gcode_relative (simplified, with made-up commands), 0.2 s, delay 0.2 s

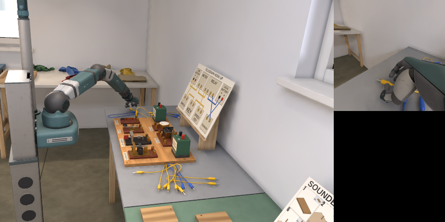R 605 586 27, -8 51 -86, 98 19 2, 11, tips 17 28 107, 18 66 108, 6 43 74. Base. Camera -14 -1443 755, 39 86 -33, 92 -39 7

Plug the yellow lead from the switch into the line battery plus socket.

G91 G1 X0.1 Y0.9 Z-7.5 A0.0 B0.0 C0.0 S11.5
